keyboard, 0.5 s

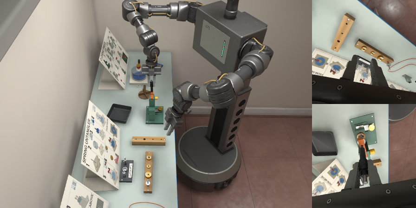R -19 1142 1310, 1 96 -26, 100 -1 -1, 18. L 68 1191 991, -32 94 -11, 34 0 -94, 30. Base. Camera 1404, 0 71 71, 100 -1 0

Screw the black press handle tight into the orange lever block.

R> f1 w1 x18
